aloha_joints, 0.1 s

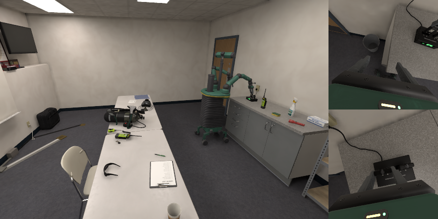R joints -13 49 -2 65 -7 48 21, 695 -88 272, 34 -4 -94, -9 -100 0, 53. L joints 98 32 117 136 -52 47 49, 420 189 354, 40 0 -91, 0 -100 0, 90. Torso joints 670. Base. Camera -1499 -2641 1045, 17 92 -36, 98 -18 0
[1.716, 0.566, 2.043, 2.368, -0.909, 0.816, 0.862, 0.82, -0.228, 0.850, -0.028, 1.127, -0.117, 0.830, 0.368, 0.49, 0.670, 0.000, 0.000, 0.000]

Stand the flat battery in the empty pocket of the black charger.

[1.716, 0.567, 2.043, 2.368, -0.909, 0.816, 0.863, 0.82, -0.227, 0.853, -0.028, 1.155, -0.117, 0.789, 0.372, 0.40, 0.670, 0.000, 0.000, 0.000]
